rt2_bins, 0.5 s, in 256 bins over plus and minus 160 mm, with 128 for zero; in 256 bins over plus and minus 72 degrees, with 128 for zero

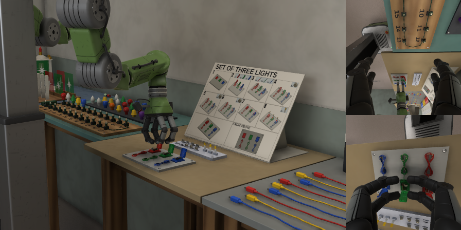R 324 -151 49, -13 -20 -97, 9 97 -21, 13, tips 18 -15 130, 18 15 130, -18 15 131, -18 -15 131. L 401 261 201, -6 -37 -93, 99 -14 -1, 126, tips 18 74 147, 18 -74 147, -18 -74 147, -18 74 147. Base. Camera -715 -1334 489, 66 72 -21, 73 -68 0

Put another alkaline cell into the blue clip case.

0 188 140 133 130 115 131 228 128 128 128 128 128 128 128 128 128 128 128 128 128 128 128 128 128 128 0 128 128 128 128 128 128 128 128 128 128 128 128 128 128 128
